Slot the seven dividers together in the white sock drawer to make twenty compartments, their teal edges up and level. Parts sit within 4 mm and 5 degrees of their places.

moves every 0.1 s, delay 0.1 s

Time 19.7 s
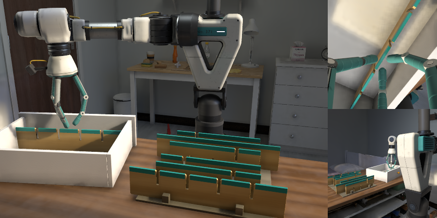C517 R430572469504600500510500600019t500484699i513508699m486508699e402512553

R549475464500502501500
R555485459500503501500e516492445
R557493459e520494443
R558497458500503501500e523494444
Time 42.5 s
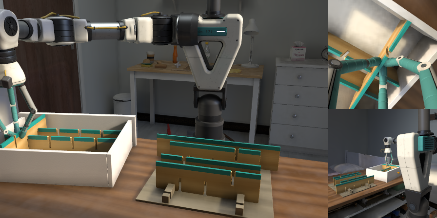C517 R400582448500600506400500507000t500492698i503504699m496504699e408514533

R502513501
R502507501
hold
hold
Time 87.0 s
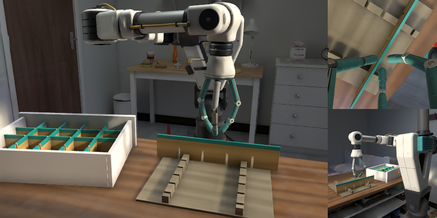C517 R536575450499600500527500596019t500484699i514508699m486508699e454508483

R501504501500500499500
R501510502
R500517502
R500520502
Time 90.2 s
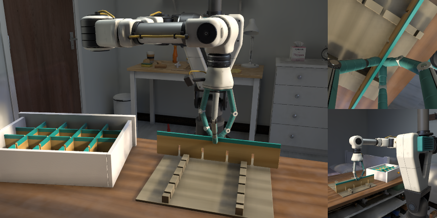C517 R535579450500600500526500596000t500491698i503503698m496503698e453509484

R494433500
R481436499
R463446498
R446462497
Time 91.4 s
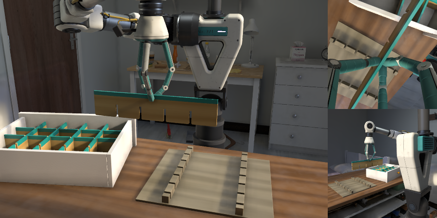C517 R486551446501600500527500596000t500491698i503503698m496503698e424500509

R427498495
R427498496
R426499495
R427499495500501500500
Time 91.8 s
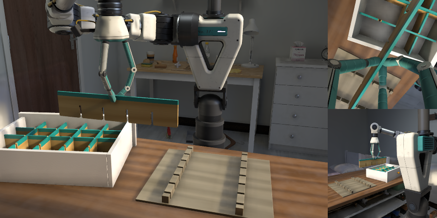C517 R462551444501600500527500596000t500491698i503503698m496503698e416502518

R427500495
R429502496
R433507497
R445512498
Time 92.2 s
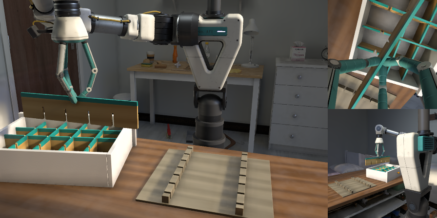C517 R438552442502600500528499596000t500491698i503503698m496503698e413503525

R464516498e495505509
R481515499
hold
hold
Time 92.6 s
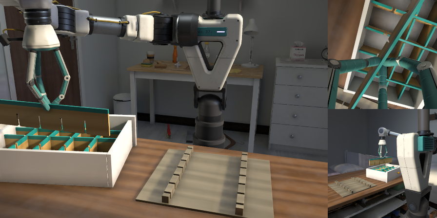C517 R425557441501600500528499596000t500491698i503503698m496503698e411505527

hold
hold
hold
R502504501500500501500
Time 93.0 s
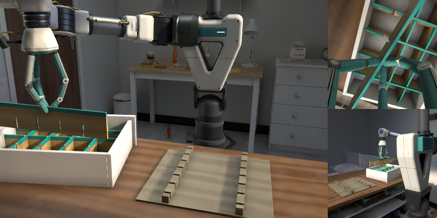C517 R425558441501600500528500596000t500491698i503503698m496503698e411504527

R502509501
R502515501
R501517500
R501515501500496500500
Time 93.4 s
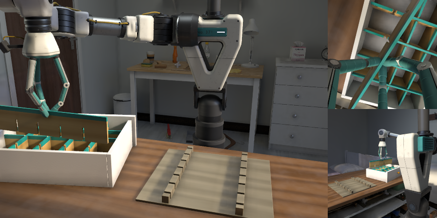C517 R425563441500600500528500596000t500491698i503503698m496503698e411506527

R501511501500491500500
R502506501500486500500
R502503501500484500500
R502501501500487500500
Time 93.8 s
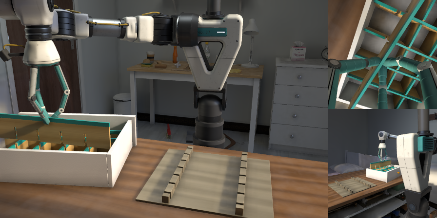C517 R425565441500600500516500599000t500491698i503503698m496503698e411508528

R501502501500491500500
R501505501
R501510501
R501517501
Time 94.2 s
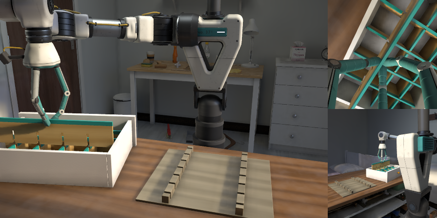C517 R425567441500600500508500600000t500491698i503503698m496503698e411508528

R501523500
R502527500
R502530501
R502528501
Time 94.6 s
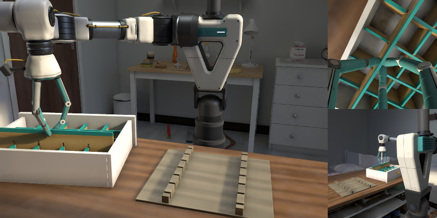C517 R425576441500600501508499600000t500491698i503503698m496503698e410512528

R501525501
R501519501
R501514501
hold
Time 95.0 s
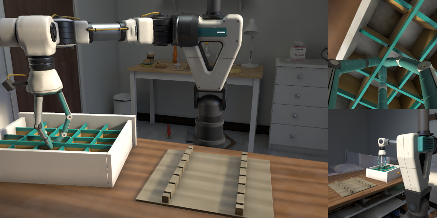C517 R425584441500600501508499600000t500491698i503503698m496503698e410515529

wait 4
Rt500512495i484490492m516491492
Rt500501500i500500501m500500501
Rt500499500i501500500m499500500
Rt500499500i501501500m499501500
Rt500498500i501500499m499500499
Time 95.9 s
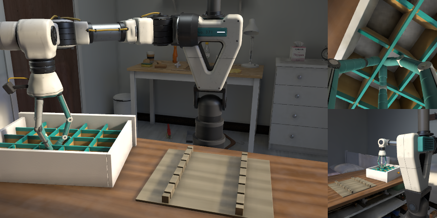C517 R425585441500600500508500600004t500489698i505505699m494505699e410515529

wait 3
R502495500
R502489500
R502479500
R501468501t500501500
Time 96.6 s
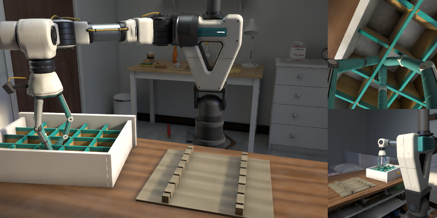C517 R425583441500600500508500600006t500487698i506505698m493505698e410514529

R501464501t500503500
R501468501t500501500i504502500m497501500e502486497
R501477501t500499501i505502501m496502501
R501487501t500497501i505502501m496502501
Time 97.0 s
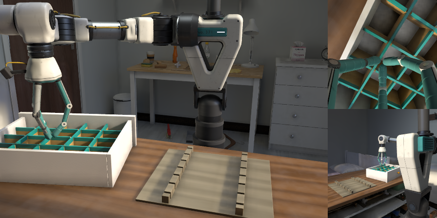C517 R425573441500600500508500600007t500489698i508506698m492505698e410510528

Rm497501501
hold
Ri501500500
hold
